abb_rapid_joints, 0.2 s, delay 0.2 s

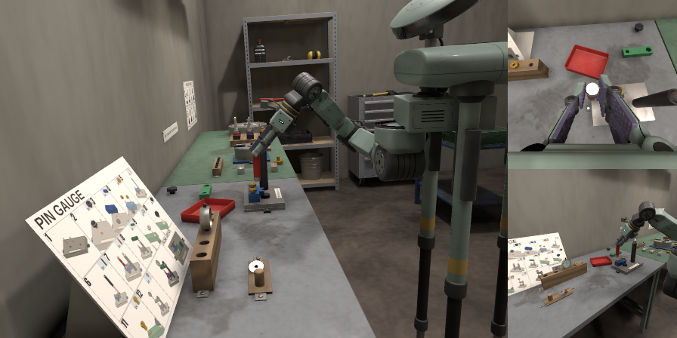R joints 79 88 -46 135 -92 96 48, 637 -77 205, 66 6 -75, 8 -100 0, 21. Torso joints 608. Base. Camera 448 1100 446, 17 -95 -25, -99 -16 -7
MoveAbsJ [78.8,88.1,-46.3,134.9,-92.1,95.7,48.5], vmax, fine, tool0;
g_MoveTo 21.2;
Set_torso [608.4];
Set_base [0.0,0.0,0.0];

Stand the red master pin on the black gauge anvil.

MoveAbsJ [87.4,80.0,-48.1,135.8,-94.3,94.7,37.3], vmax, fine, tool0;
g_MoveTo 11.6;
Set_base [0.1,-0.1,0.0];
